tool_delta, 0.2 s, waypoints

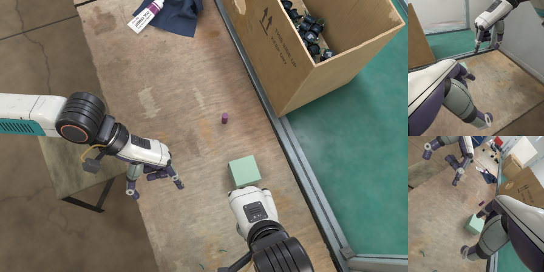R 65 752 71, 0 100 -1, -28 1 96, 43, tips 15 5 122, 15 90 122, 7 36 86, -8 31 78, -18 32 70. L -103 762 122, 8 80 -60, -97 -6 -22, 50, tips 15 0 122, 16 -94 121, 6 -36 86, -9 -31 78, -18 -32 70. Camera 914, -1 95 30, 100 1 0

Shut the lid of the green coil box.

done
